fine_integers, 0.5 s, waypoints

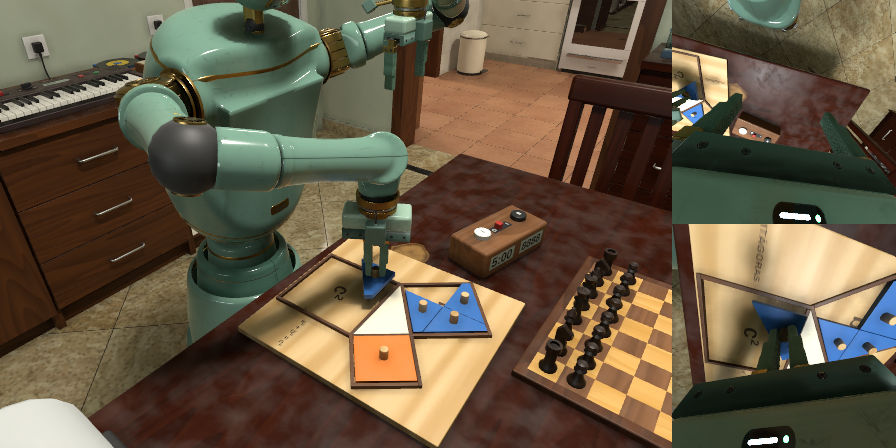R 504 -115 66, 1 0 -100, 87 50 1, 12. L 358 202 302, 0 0 -100, 0 100 0, 110. Base. Camera 869 -690 592, -52 66 -54, 79 61 -1
50446,-11522,6584,15735,27126,96,1245,35810,20247,30226,33,-31400,31,11000,0,0,0

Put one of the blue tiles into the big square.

50426,-11507,5830,15738,27126,110,0,35792,20237,30234,34,-31404,32,11000,9,17,1
